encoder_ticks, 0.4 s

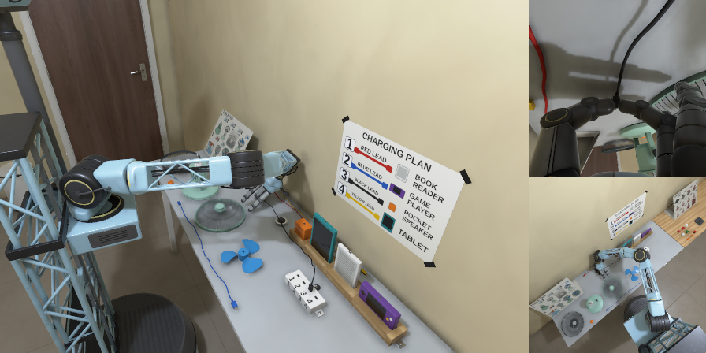R joints 28 81 64 81 -44 68 -170, 739 181 29, -34 35 -87, -88 -45 16, 5, tips 0 -17 158, 30 102 173, 0 11 160, -30 93 177. Torso joints 501. Base. Camera 206 -1011 940, 36 78 -52, 91 -41 2
2370,2973,2775,2968,1544,2819,112,5,0,-17,158,30,102,173,0,11,160,-30,93,177,501,0,0,2048

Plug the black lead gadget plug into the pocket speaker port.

2374,2956,2784,2973,1555,2831,116,0,0,-9,153,30,97,175,0,-2,153,-30,94,176,501,0,0,2048
